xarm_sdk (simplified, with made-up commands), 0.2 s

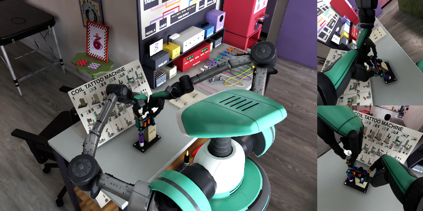R 465 -150 1061, 2 43 -90, 100 4 4, 3, tips 15 35 124, 16 60 125, 6 45 63, -10 42 56, -22 42 51. L 463 -73 1110, -1 -4 -100, -11 99 -4, 2, tips 13 -35 124, 18 -60 126, 7 -44 69, -10 -42 62, -22 -41 56. Base. Camera -223 566 1950, 51 -56 -65, -74 -67 0
right.set_servo_cartesian([464.9, -150.0, 1060.7, 177.7, -25.5, 93.2])
right.set_gripper_position(26)
right.move_thumb(15.0, 34.6, 123.9)
right.move_index(15.6, 59.8, 125.4)
right.move_middle(6.4, 45.2, 63.0)
right.move_ring(-10.5, 42.4, 56.0)
right.move_little(-21.9, 41.9, 51.0)
left.set_servo_cartesian([462.7, -73.3, 1110.2, -177.9, -0.7, -173.6])
left.set_gripper_position(18)
left.move_thumb(12.9, -34.9, 123.6)
left.move_index(17.7, -59.7, 125.6)
left.move_middle(7.0, -44.2, 68.7)
left.move_ring(-9.7, -41.9, 62.4)
left.move_little(-21.6, -40.9, 55.5)
base.move(0.0, 0.0, 0.0)

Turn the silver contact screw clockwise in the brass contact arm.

right.set_servo_cartesian([464.2, -150.0, 1061.1, 177.7, -25.5, 93.2])
right.set_gripper_position(0)
right.move_thumb(17.2, 52.9, 116.8)
right.move_index(18.9, 39.5, 117.4)
right.move_middle(6.3, 44.9, 63.4)
right.move_ring(-10.6, 42.4, 55.7)
right.move_little(-21.5, 41.9, 50.8)
left.set_servo_cartesian([462.5, -73.3, 1109.9, -178.0, -0.7, -173.6])
left.set_gripper_position(0)
left.move_thumb(10.9, -45.4, 121.6)
left.move_index(20.5, -50.5, 122.4)
left.move_middle(7.0, -44.2, 68.4)
left.move_ring(-9.7, -41.9, 62.1)
left.move_little(-21.3, -40.9, 55.5)
base.move(0.1, 0.0, 0.0)
